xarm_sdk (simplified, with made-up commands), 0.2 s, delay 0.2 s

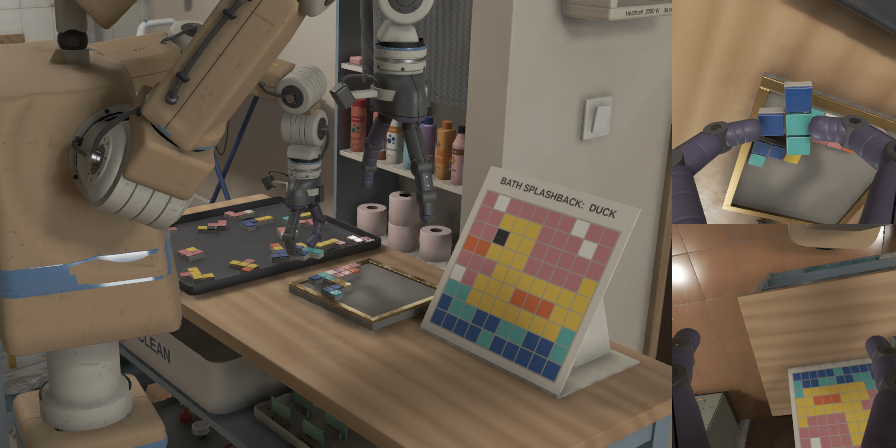R 336 -269 357, 0 0 -100, 0 100 0, 126, tips 0 -74 146, 0 74 147. L 465 284 77, 0 0 -100, 79 61 0, 32, tips 0 26 130, 0 -23 131. Base. Camera -217 -1238 688, 42 85 -32, 90 -44 1
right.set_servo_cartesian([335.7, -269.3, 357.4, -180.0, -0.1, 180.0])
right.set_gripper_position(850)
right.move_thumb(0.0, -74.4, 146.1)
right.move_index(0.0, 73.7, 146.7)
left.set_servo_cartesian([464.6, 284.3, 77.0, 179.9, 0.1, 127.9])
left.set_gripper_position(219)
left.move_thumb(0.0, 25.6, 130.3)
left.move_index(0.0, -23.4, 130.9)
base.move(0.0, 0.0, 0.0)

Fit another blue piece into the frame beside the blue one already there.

right.set_servo_cartesian([336.5, -271.4, 356.7, -180.0, -0.1, 180.0])
right.move_index(0.0, 73.6, 146.8)
left.set_servo_cartesian([465.2, 282.5, 77.2, 180.0, 0.0, 127.9])
left.set_gripper_position(119)
left.move_thumb(0.0, 20.6, 127.9)
left.move_index(0.0, -14.8, 127.6)
base.move(-4.7, 8.9, -1.6)
